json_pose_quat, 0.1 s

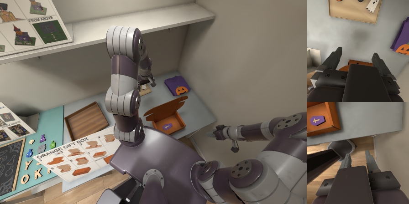R 345 -222 161, 12 28 -95, 81 -58 -6, 45. L 395 321 264, 5 8 -100, 82 -58 -1, 94. Base. Camera 1 33 859, 44 25 -86, 49 -87 0
{"right": {"position": [0.345, -0.222, 0.161], "rotation": [0.098, -0.881, -0.447, -0.120], "gripper": 0.045}, "left": {"position": [0.395, 0.321, 0.264], "rotation": [0.025, -0.887, -0.459, -0.043], "gripper": 0.094}, "base": [0.000, 0.000, 0.000]}

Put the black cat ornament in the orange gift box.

{"left": {"position": [0.415, 0.363, 0.229], "rotation": [0.029, -0.886, -0.459, -0.049]}}
